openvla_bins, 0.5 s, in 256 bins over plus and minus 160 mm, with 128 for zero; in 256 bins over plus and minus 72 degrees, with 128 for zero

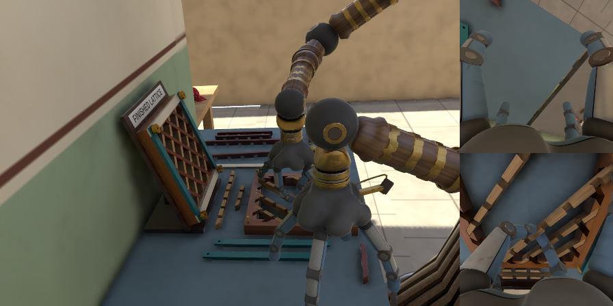R 186 124 1281, 9 90 42, -79 32 -51, 6, tips 0 -13 178, 143 0 159, 0 13 178, -144 0 158. L 184 210 804, 9 90 42, 88 12 -45, 195, tips 0 110 179, 110 0 179, 0 -110 179, -110 0 179. Base. Camera 713, -9 -90 -42

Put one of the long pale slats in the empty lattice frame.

130 137 132 128 128 128 0 128 128 128 128 128 128 128 128 128 128 128 128 128 128 128 128 128 128 255 128 128 128 128 128 128 128 128 128 128 128 128 128 128 128
